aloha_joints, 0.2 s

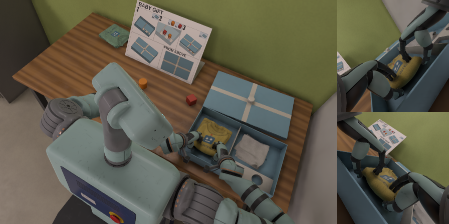R joints 16 78 -44 138 20 -44 87, 378 -213 37, 17 27 -95, 93 28 25, 32, tips 12 17 104, 18 62 105, 3 62 105. L joints 65 14 -83 111 36 -104 131, 374 -130 37, 18 -26 -95, -94 22 -24, 33, tips 13 -17 105, 18 -62 106, 3 -62 105. Torso joints 230. Base. Camera -125 -200 994, 51 22 -83, 49 -87 7
[1.126, 0.239, -1.449, 1.938, 0.624, -1.822, 2.294, 0.40, 0.013, -0.017, 0.105, 0.018, -0.062, 0.106, 0.003, -0.062, 0.105, 0.281, 1.367, -0.771, 2.400, 0.341, -0.768, 1.526, 0.40, 0.012, 0.017, 0.104, 0.018, 0.062, 0.105, 0.003, 0.062, 0.105, 0.230, 0.000, 0.000, 0.000]

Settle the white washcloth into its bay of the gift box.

[1.129, 0.246, -1.435, 1.960, 0.655, -1.835, 2.287, 0.40, 0.013, -0.017, 0.105, 0.018, -0.062, 0.106, 0.003, -0.062, 0.105, 0.290, 1.391, -0.772, 2.421, 0.364, -0.780, 1.536, 0.40, 0.013, 0.017, 0.104, 0.018, 0.061, 0.105, 0.003, 0.062, 0.106, 0.231, 0.000, 0.000, 0.000]
